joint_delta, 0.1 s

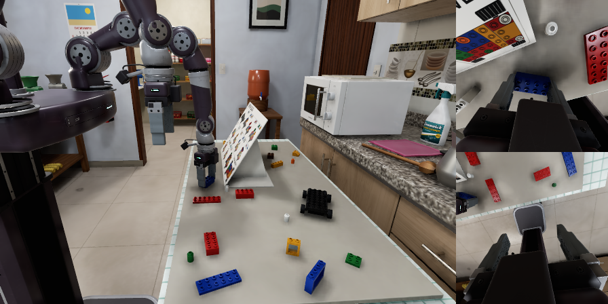R joints -22 15 16 124 0 25 22, 341 -78 1099, 0 0 -100, 0 -100 0, 94. L joints 2 62 27 84 0 6 -32, 426 202 833, 0 0 -100, -49 -87 0, 63. Torso joints 859. Base. Camera 480 -656 1262, 3 94 -34, 100 -3 1

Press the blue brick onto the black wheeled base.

R500500500500500500500500 L499489500508501503500491
